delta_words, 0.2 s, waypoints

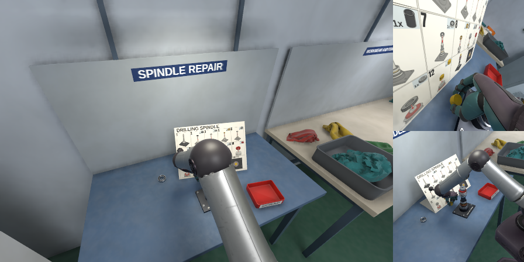R 29 722 553, 0 100 0, 91 0 40, 19, tips 15 27 124, 25 61 125, 6 62 125, -10 43 56, -22 42 51. Base. Camera 766, 0 58 81, 100 0 0

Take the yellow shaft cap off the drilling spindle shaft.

R left 1 down 27 tipaway 0 close 16t503526491i497486495m499486494r500500500l501499500 B500500500
